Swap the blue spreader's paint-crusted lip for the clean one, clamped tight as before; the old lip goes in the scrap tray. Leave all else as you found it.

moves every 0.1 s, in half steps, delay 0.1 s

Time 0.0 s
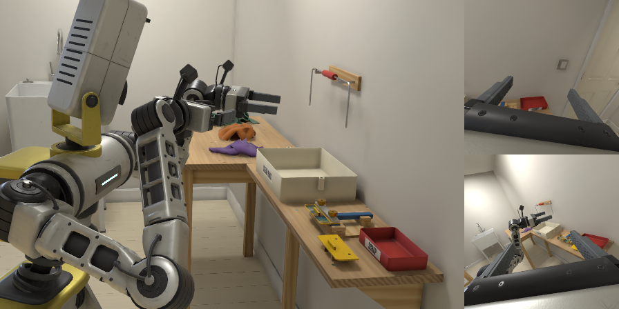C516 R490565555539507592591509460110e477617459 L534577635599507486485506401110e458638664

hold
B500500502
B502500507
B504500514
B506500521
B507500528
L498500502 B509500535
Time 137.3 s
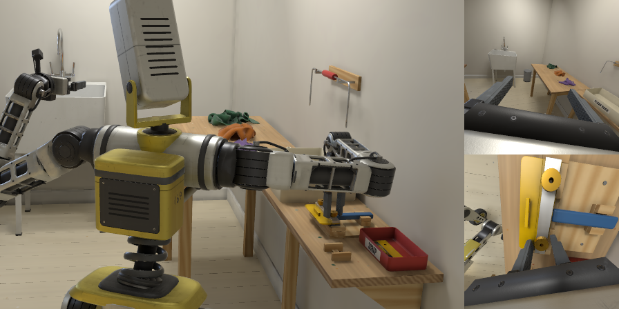C516 R580662660500600500572500569034e589609589 L380577700518507598598506481110e348638624

R500500500500376500500
R500500500500378500500
R500500500500386502465e502492496
R500500500500426502500
R500498500500472500500
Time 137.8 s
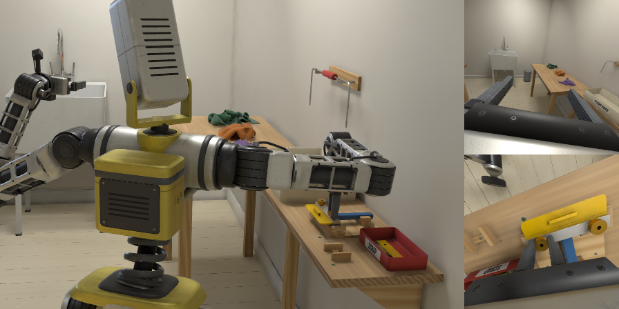C516 R580662660500600500483500599024e589608589 L380577700518507598598506481110e348638625

hold
R500498500500508500500
R500500500500550500500
R500500500500596500500
R500500500500618500500
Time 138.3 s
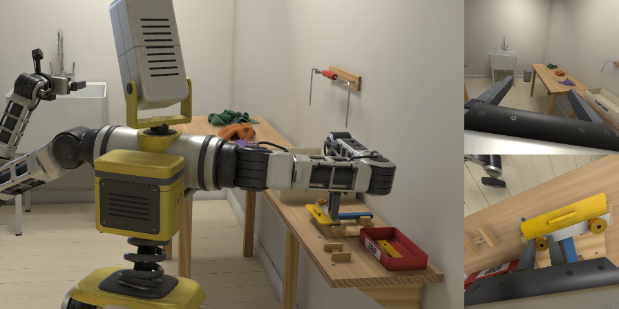C516 R580662660500600500516500599024e589609589 L380577700518507598598506481110e348638625

R500500500500622500500
R500500500500622500500
R500500500500624500500
R500500500500624500500
R500500500500624500500e500496502
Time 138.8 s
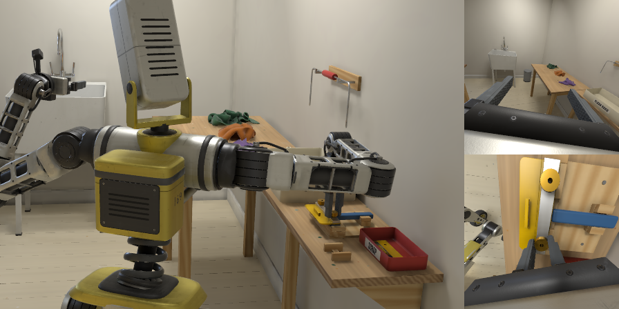C516 R580662660500600500596500529024e589610589 L380577700518507598598506481110e348638625

R500500498500622500500
R500500498500622500500
R500500500500624500500
R500500500500624500500
R500500500500624502500
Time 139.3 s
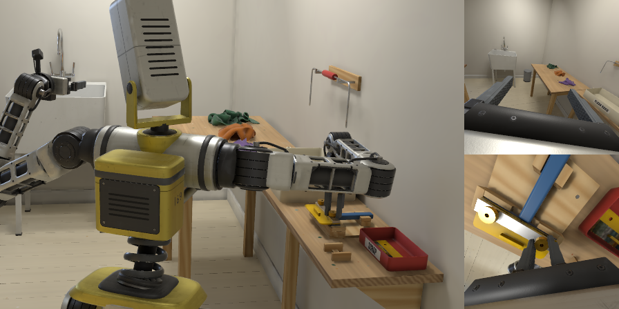C516 R580662660500600500568500426024e589610588 L380577700518507598598506481110e348638625

R500500500500624502500
R500500498500624500500
R500500498498622500500e500496502
R500500498498604500500
R502500500500580500500
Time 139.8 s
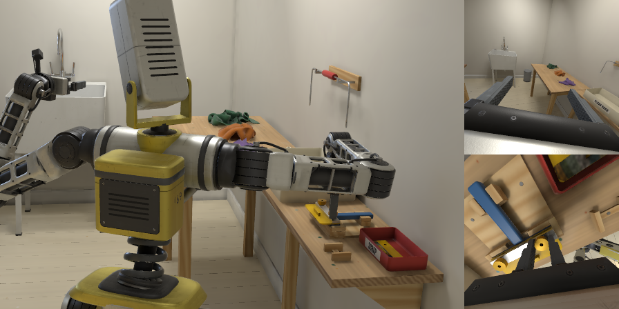C516 R580662660500600500470500405025e589610589 L380577700518507598598506481110e348638625

R502500498500554500500
R500500498500534500500
R500500500500518500500
hold
hold
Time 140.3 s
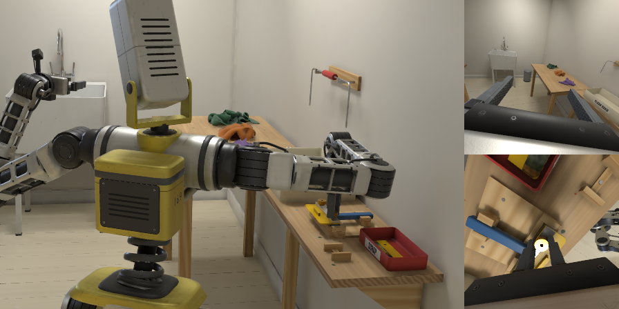C516 R580662660500600500445500417024e589610589 L380577700518507598598506481110e348638625

R500500500500500500510
hold
hold
hold
R500498500500496500500
R500486500500480500500
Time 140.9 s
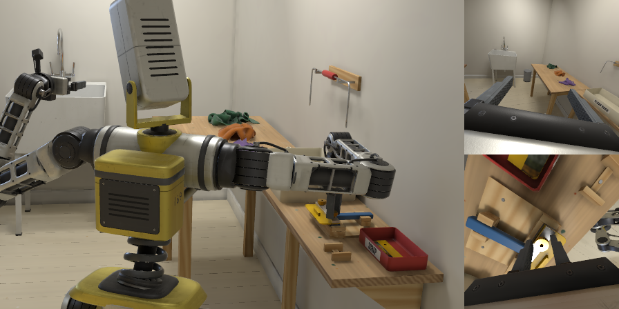C516 R580662660500600500445500417034e589610589 L380577700518507598598506481110e348638625

R500472500502460500508
R500460502506442494500
R502454504511432485520
R504450504517432479500
R504450504521436475514
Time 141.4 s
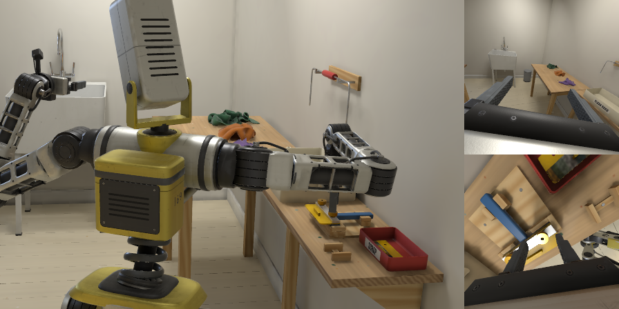C516 R581653661506600507487508401056e589607585 L380577700518507598598506481110e348638625

R500452500521438471500
R498452498520438467516
R498450496518440463500
R496452494514442461513
R496454494510446459500
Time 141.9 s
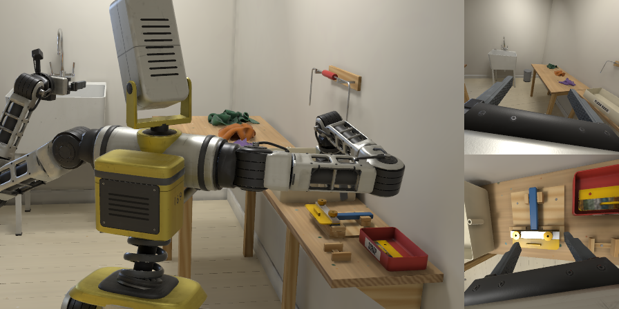C516 R581640660524591533546519413098e591604575 L380577700518507598598506481110e348638625

R496456494510452459508
R496462496506460466500
R498472496505470472503
R498482498503480480500
R500490498501488488500
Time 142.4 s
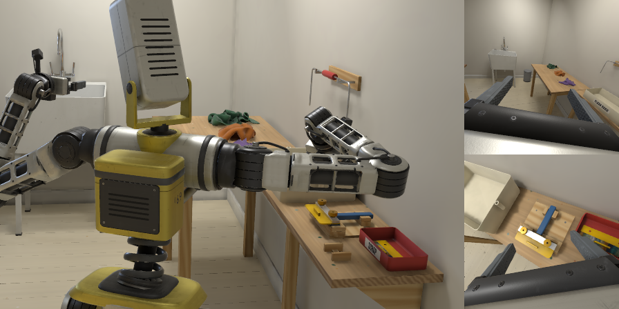C516 R580630659536579549578503438110e591602569 L380577700518507598598506481110e348638625

R500494500
R500498500
R500500500500500500500
hold
hold
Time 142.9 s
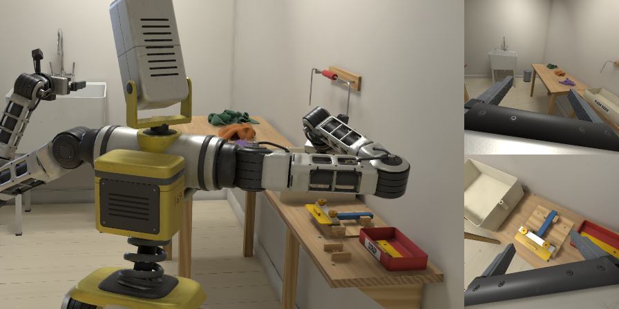C516 R580629659537578551581500441110e591602568 L380577700518507598598506481110e348638625

hold
hold
hold
hold
hold
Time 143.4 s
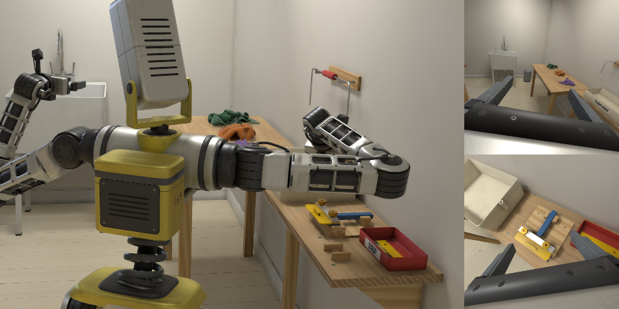C516 R580629659537578551581500441110e591602568 L380577700518507598598506481110e348638625

done
